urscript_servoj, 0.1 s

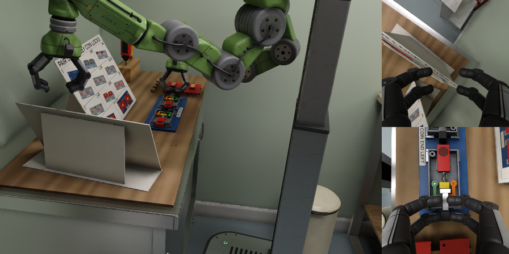R joints 7 -25 68 74 134 160 105, 439 -144 46, 1 37 -93, 99 15 7, 5, tips 18 -11 128, 18 10 127, -18 15 129, -18 -15 129. L joints 39 40 69 13 117 152 -61, 522 558 265, 11 9 -99, 75 65 14, 45, tips 18 31 131, 18 -30 131, -18 -30 131, -18 29 130. Torso joints 736. Base. Camera -38 1408 621, 22 -88 -41, -96 -27 6
servoj([0.1160, -0.4394, 1.1944, 1.2890, 2.3419, 2.7930, 1.8295]) # right
rq_move(244) # right
set_thumb([0.018, -0.011, 0.128]) # right
set_index([0.018, 0.010, 0.127]) # right
set_middle([-0.018, 0.015, 0.129]) # right
set_ring([-0.018, -0.015, 0.129]) # right
servoj([0.6852, 0.7004, 1.2021, 0.2325, 2.0393, 2.6464, -1.0718]) # left
rq_move(164) # left
set_thumb([0.018, 0.031, 0.131]) # left
set_index([0.018, -0.030, 0.131]) # left
set_middle([-0.018, -0.030, 0.131]) # left
set_ring([-0.018, 0.029, 0.130]) # left
set_torso([0.736])
set_base([0.000, 0.000, 0.0000])

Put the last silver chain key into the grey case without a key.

servoj([0.1141, -0.4466, 1.2531, 1.1956, 2.3253, 2.8003, 1.8210]) # right
set_middle([-0.018, 0.009, 0.126]) # right
set_ring([-0.018, -0.010, 0.127]) # right
servoj([0.6852, 0.6946, 1.2000, 0.2389, 2.0422, 2.6429, -1.0688]) # left
rq_move(165) # left
set_thumb([0.018, 0.030, 0.131]) # left
set_middle([-0.018, -0.029, 0.130]) # left
set_torso([0.738])
set_base([0.000, 0.000, 0.0002])
